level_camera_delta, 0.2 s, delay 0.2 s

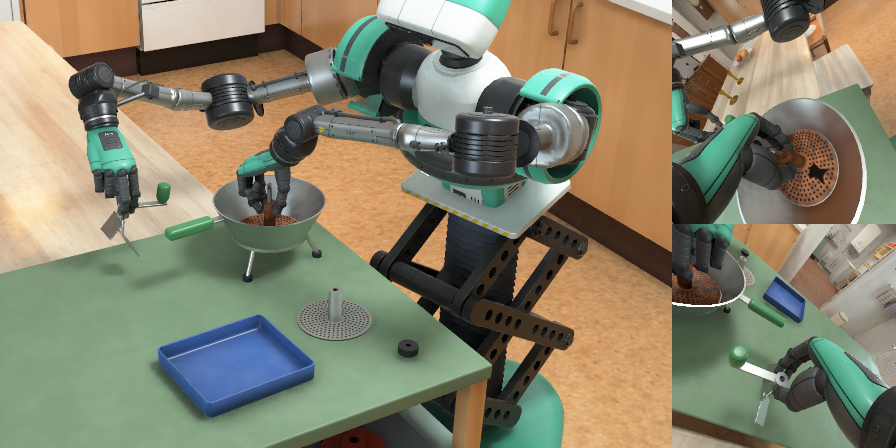R -347 913 1755, -1 100 -1, 46 0 -89, 13, tips 15 31 124, 24 59 125, 6 59 125, -10 43 56, -22 41 51. L -96 927 1789, 1 100 1, 79 -1 -62, 18, tips 15 -26 124, 24 -59 126, 6 -59 125, -10 -40 66, -22 -39 59. Base. Camera 1034, 1 47 88, 100 -3 0

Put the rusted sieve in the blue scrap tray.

R500500500500500500487t501519494i497488495m500492496r500500500l501499501 L501501500500500500483t501493499i500504498m500504498r500500499l500500500 B500500500
